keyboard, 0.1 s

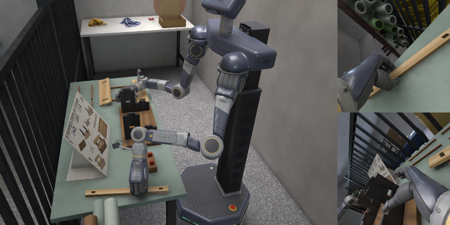R -250 808 1417, 15 -4 -99, -99 1 -15, 96, tips 15 -12 123, 21 106 124, 4 106 126, -13 106 122, -28 104 102. L -135 898 773, 0 100 -3, 3 3 100, 20, tips 16 -31 123, 20 -66 125, 4 -66 124, -13 -64 121, -28 -65 109. Base. Camera 916, 0 55 84, 100 0 0

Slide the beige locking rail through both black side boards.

L> d5 r11 w1 e2 x15 index 0 1 -1 little 0 1 0
